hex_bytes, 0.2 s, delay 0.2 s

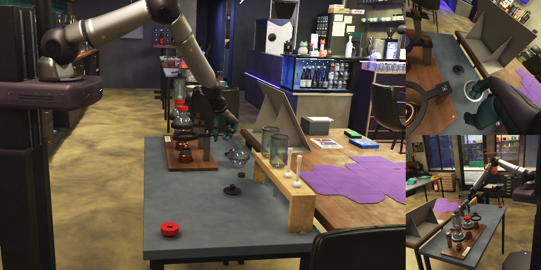R 86 411 1509, -13 99 4, 73 7 68, 39, tips 15 20 125, 24 74 125, 7 74 125, -10 40 66, -22 39 60. Base. Camera 544, 1 26 97, 100 -3 0

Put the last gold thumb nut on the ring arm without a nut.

7328528997C87E5ABA97C800800800800800800800800800800800800800800800800800800
